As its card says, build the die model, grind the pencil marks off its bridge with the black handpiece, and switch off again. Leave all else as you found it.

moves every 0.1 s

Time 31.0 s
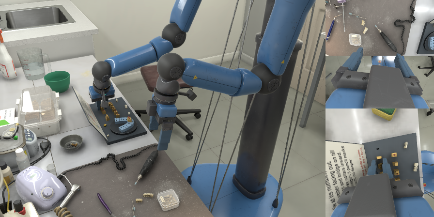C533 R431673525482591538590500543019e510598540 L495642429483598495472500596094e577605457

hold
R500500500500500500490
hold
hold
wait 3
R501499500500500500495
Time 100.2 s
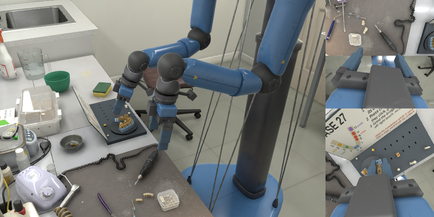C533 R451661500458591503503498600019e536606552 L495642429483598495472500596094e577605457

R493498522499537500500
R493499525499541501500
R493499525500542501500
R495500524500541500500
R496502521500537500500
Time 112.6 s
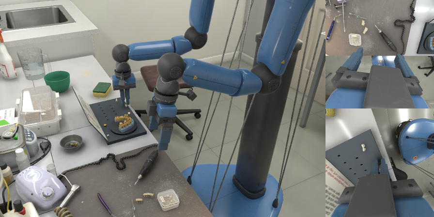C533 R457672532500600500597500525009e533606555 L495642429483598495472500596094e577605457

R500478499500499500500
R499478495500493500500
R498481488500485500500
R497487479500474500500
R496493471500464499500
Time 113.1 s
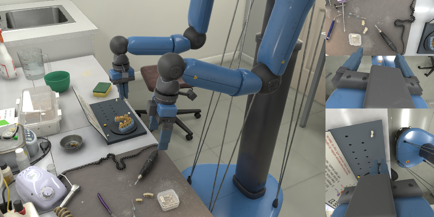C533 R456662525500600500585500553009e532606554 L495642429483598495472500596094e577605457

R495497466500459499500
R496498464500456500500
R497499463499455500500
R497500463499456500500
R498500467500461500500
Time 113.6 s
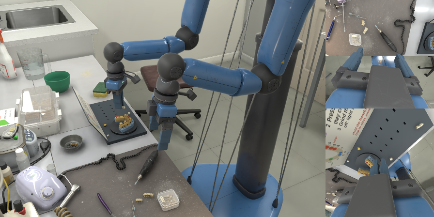C533 R454662505500600500518500598009e523604547 L495642429483598495472500596094e577605457

R499500472500466500500
R500502479499475500500
R500503486499483500500
R500503493500491500500
R500502497500497500500
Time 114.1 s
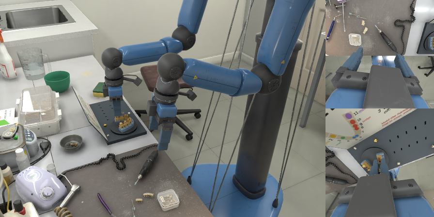C533 R454663496500600500482500598009e520602542 L495642429483598495472500596094e577605457

hold
hold
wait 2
R500501500500501500500
R500502500500502500500
R500502500
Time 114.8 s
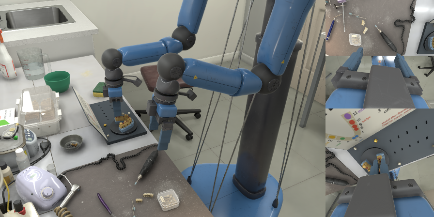C533 R454664496500600500484500599009e519602542 L495642429483598495472500596094e577605457

R500502500500501500500
R500503500
R500503500
R500503500
R500502500
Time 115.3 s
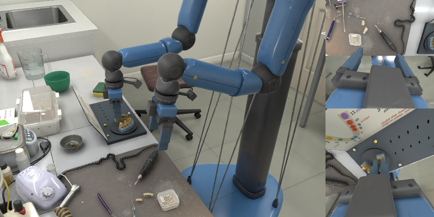C533 R454666496500600500485500599009e519602542 L495642429483598495472500596094e577605457

R500502500
hold
R500501500
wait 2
R501502500
R501504501
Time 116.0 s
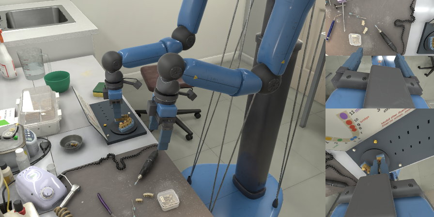C533 R453666496500600500485500599009e519602542 L495642429483598495472500596094e577605457

R501506501
R502508501
R502508501
R502508501
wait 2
R501504501
R500501500500500499510
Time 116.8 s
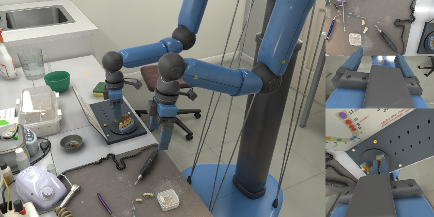C533 R454666496499600500485500599009e519602542 L495642429483598495472500596094e577605457

R500500500500500499506
hold
hold
hold
hold
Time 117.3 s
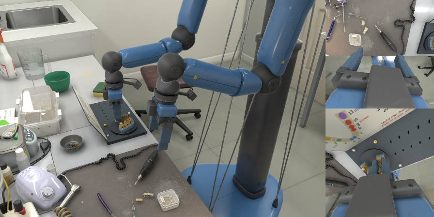C533 R454666496500600500485500599015e519602542 L495642429483598495472500596094e577605457

hold
hold
R500496500
R501492501
R502489505
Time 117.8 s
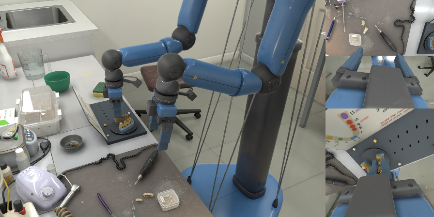C533 R454664497500600500485500599015e519602542 L495642429483598495472500596094e577605457

R503489511
R507492520
R510497528500501500503
R510504531
R509510529
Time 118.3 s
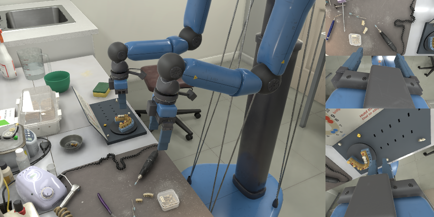C533 R458663510500600500486500599018e527605549 L495642429483598495472500596094e577605457

R507516521
R504518512
R502514505
R500508502
R500504500
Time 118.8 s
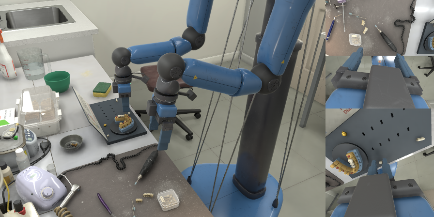C533 R460670515500600500486500599018e530605552 L495642429483598495472500596094e577605457

hold
hold
R500499500
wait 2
R500502500
R500505500500501500500
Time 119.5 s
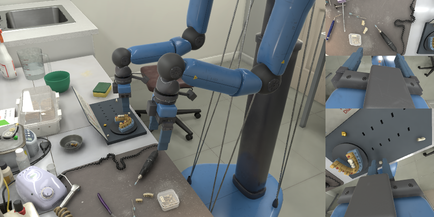C533 R460670515500600500486500599018e530605552 L495642429483598495472500596094e577605457

R500507500
R500508500
R500508501
R500508501
R500505500
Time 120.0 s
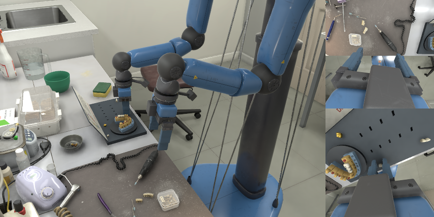C533 R460675515500600500486500599018e530605551 L495642429483598495472500596094e577605457

R501502500
hold
R500500500500500500482
hold
hold
hold
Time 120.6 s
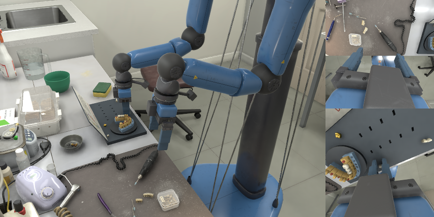C533 R460675515500600500486500599010e530605551 L495642429483598495472500596094e577605457

hold
hold
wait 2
R500495500
R500489500
R501483500
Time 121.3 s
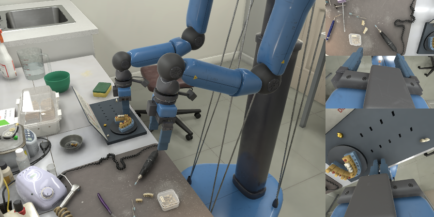C533 R460673515500600500486500599009e530605551 L495642429483598495472500596094e577605457

R500479499
R497478494500499500500
R493480487
R489485478500497500500
R485491471500496500500
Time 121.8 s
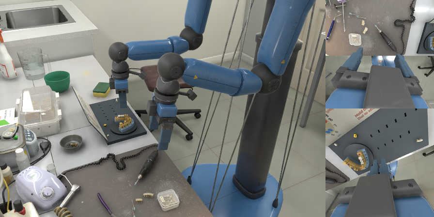C533 R458663511500600500485500599009e526605549 L495642429483598495472500596094e577605457

R484497469500496500500
R485500471500496500500
R489502478500497500500
R493503486
R497502493
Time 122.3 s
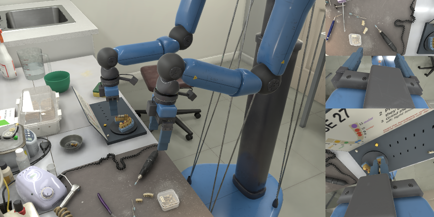C533 R450663496500600500478500598009e516601540 L495642429483598495472500596094e577605457

R499501498
hold
hold
hold
R500501500
hold
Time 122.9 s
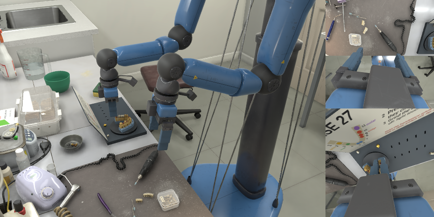C533 R449663495500600500478500598009e516601540 L495642429483598495472500596094e577605457

R500502501
R500502501
R500502501
R500502500
R500503500
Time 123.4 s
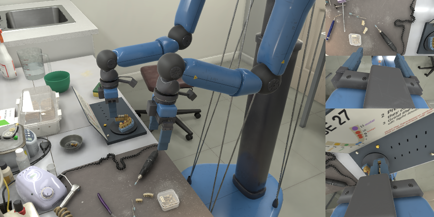C533 R449665496500600500478500598009e516601540 L495642429483598495472500596094e577605457

R500503500
R500503500
R500502500
R500501500
hold
R500500500
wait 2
R500502500
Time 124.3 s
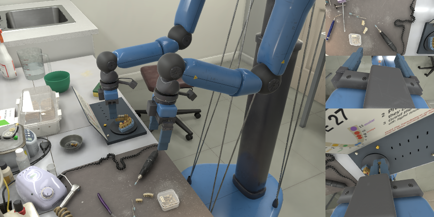C533 R449666496500600500478500598009e515600540 L495642429483598495472500596094e577605457

R501503501
R501505501
R501507501
R501508502
R501508502
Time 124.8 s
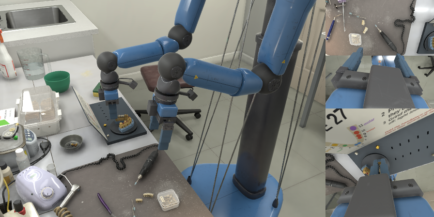C533 R449666496500600500478500598009e515600540 L495642429483598495472500596094e577605457

hold
hold
R501504501
R500501500500500500510
R500500500500500500505
hold
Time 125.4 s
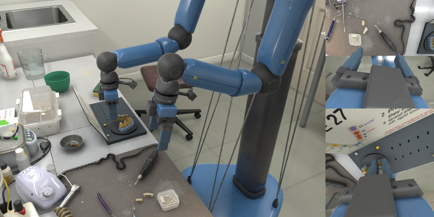C533 R449666496500600500478500598017e516601540 L495642429483598495472500596094e577605457

hold
hold
hold
hold
hold
R500496500
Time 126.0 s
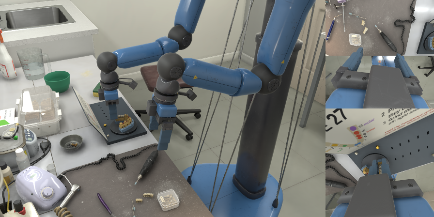C533 R449666496500600500478500598014e516601540 L495642429483598495472500596094e577605457

R500492499500499500500
R500489495500495500500
R500489490500491500509
R499492481500483500500
R498497473500476500500
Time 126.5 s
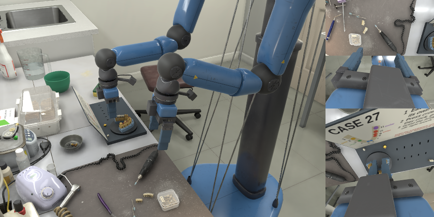C533 R449662489500600500459500591018e514600537 L495642429483598495472500596094e577605457

R498504471500474500500
R498510473500476500500
R498515481500482500500
R499517489500489500500
R500513495
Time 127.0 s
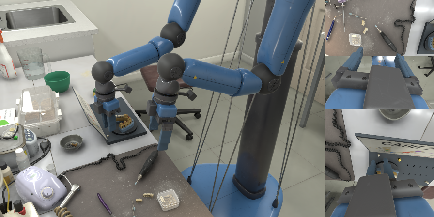C533 R448668479500600501432500573023e508595529 L495642429483598495472500596094e577605457

R500508499
hold
R500501500
R500500500
hold
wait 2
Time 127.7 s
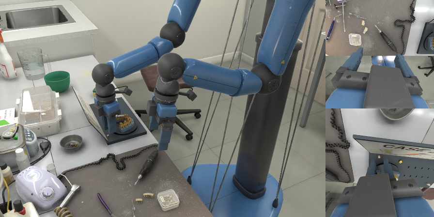C533 R448670478500600500431500573023e508594529 L495642429483598495472500596094e577605457

R500500500500499500488
hold
hold
hold
hold
hold
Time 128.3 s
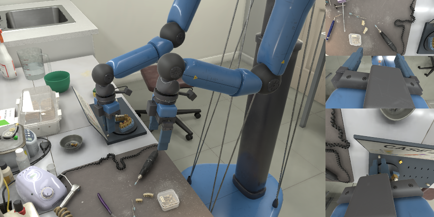C533 R448670478500600500431500572011e508594529 L495642429483598495472500596094e577605457

R500501500
R500503500500501500500
R500505500
R500507500
R500509500
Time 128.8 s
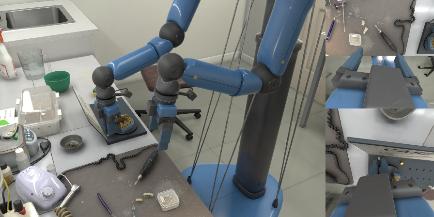C533 R448673478500600500431500573011e507594528 L495642429483598495472500596094e577605457

R501508500
R501506500
R501504499
hold
hold
R500500500500500500489
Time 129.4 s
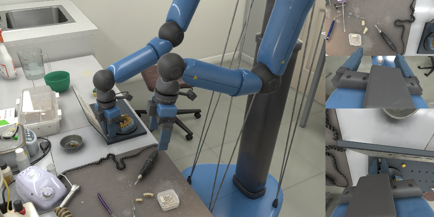C533 R448675478500600500431500573011e507593527 L495642429483598495472500596094e577605457

hold
hold
hold
hold
hold
R500494500
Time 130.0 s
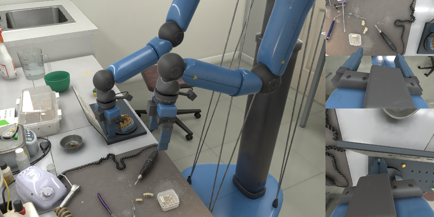C533 R448675478500600500431500573005e507593527 L495642429483598495472500596094e577605457

R501490500500503500500
R503492499500511500500
R505496498500520500500
R506498496500529500500
R507499495500536500500
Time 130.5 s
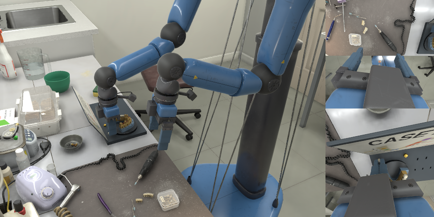C533 R450672477500600500462500592005e508594528 L495642429483598495472500596094e577605457

R508499495500538500500
R507500495500538500500
R506501495500536500500
R505501495500532500500
R504504497500524500500
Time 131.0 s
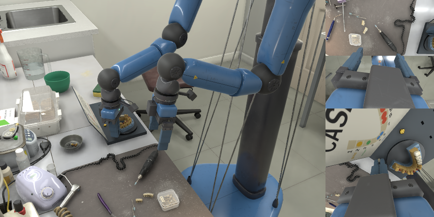C533 R454673474500600500526500596005e510595527 L495642429483598495472500596094e577605457

R503507498500516500500
R501507499499508500500
R500505500
R500503501500501500500
R500500500
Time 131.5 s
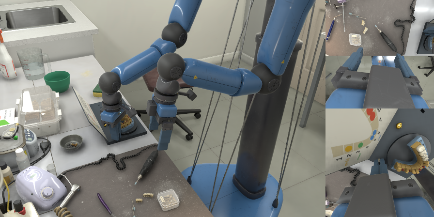C533 R454676474500600500537500593005e510594527 L495642429483598495472500596094e577605457

hold
hold
R500500500500500500510
R500500500500500501506
hold
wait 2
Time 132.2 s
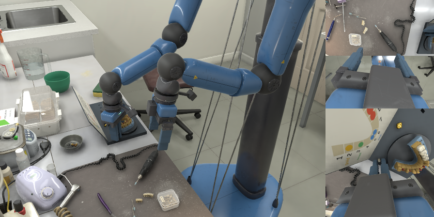C533 R454676473500600500537500593011e510595527 L495642429483598495472500596094e577605457

hold
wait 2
R500496500
R500491500
R501488501
R501488501500499500500
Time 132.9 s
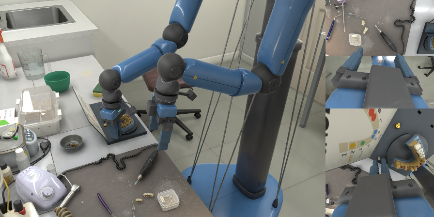C533 R454672474500600500537500593011e511595527 L495642429483598495472500596094e577605457

R499491500501496501500
R498495499501492502505
R497497498501482506500
R496498498502472510500
R496498498501465513500
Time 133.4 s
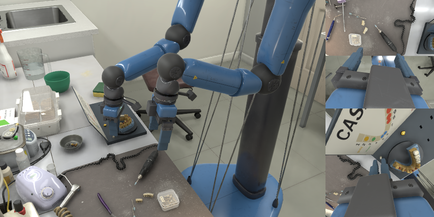C533 R453670473491600501511500599014e514597529 L495642429483598495472500596094e577605457

R496498498499461515500
R497499498496459515500
R498499498494458514500
R498498499492458513500
R498498499490460512500
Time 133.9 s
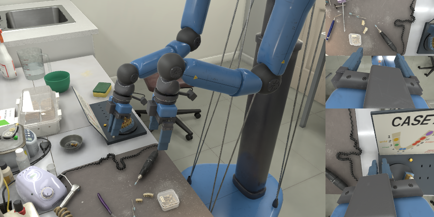C533 R451669472471593476438501578016e525603541 L495642429483598495472500596094e577605457

R499499500490464510500
R499499500491469507500
R499499500493477505500
R499499500495484503500
R500499501497491501500
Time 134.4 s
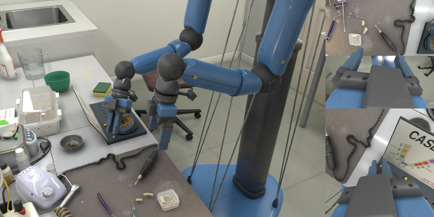C533 R451668472479584449407500537016e527605547 L495642429483598495472500596094e577605457

R501500500498496500500
R501500500
hold
hold
hold
R500502500501499500500
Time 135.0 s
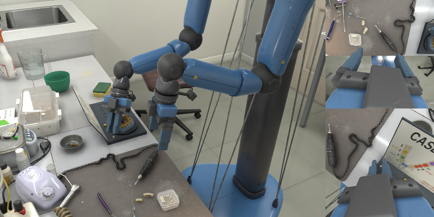C533 R451668472481583447406500534016e527605547 L495642429483598495472500596094e577605457

R500505500501498500500
R500507500500498500500
R500509500
R500509500
R500507500
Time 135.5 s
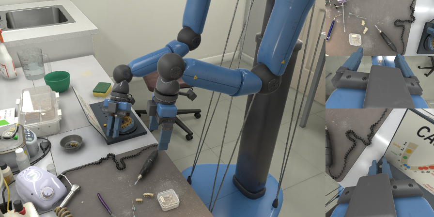C533 R451672472483583447405500532016e525604546 L495642429483598495472500596094e577605457

R500504500
R501503500
hold
hold
R500499500500500500484
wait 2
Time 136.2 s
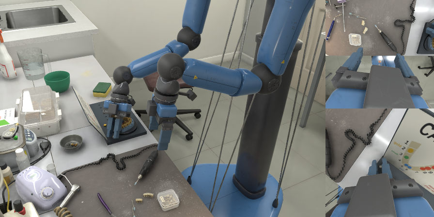C533 R451674472483583447405500532016e525604546 L495642429483598495472500596094e577605457

hold
hold
hold
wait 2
R500495500
R500489500
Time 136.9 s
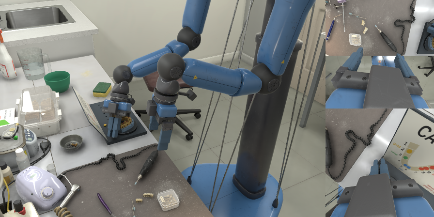C533 R451672472482583447405500532008e525604546 L495642429483598495472500596094e577605457

R500484501
R501479501
R503478504500503500500
R507480508500507500500
R512485515500512500500
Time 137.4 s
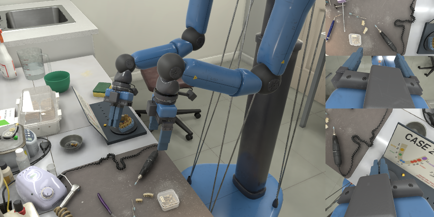C533 R452662474480583448407500537008e530605549 L495642429483598495472500596094e577605457

R515491521500516501500
R517496524500518501500
R517500522500517500500
R512502516500513500500
R507504510500508500500
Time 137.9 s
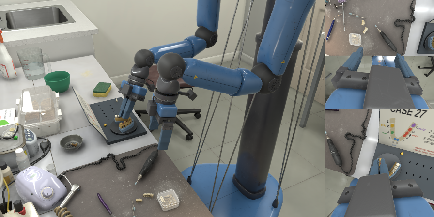C533 R460660485465583456422500562008e544606559 L495642429483598495472500596094e577605457

R504504505500504500500
hold
hold
R500500500
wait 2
R500501500
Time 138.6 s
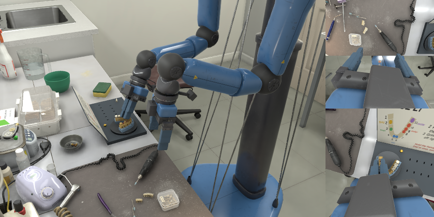C533 R461661486463583458424500565008e546606560 L495642429483598495472500596094e577605457

R500502500500501500500
R500502500
R500502500
R500502500
R500502500
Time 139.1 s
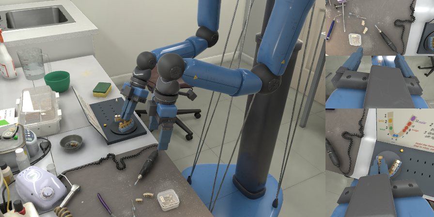C533 R461663486463583458425500566008e546606560 L495642429483598495472500596094e577605457

R500503500
R500503500
R500502500
R500502500
R500502500
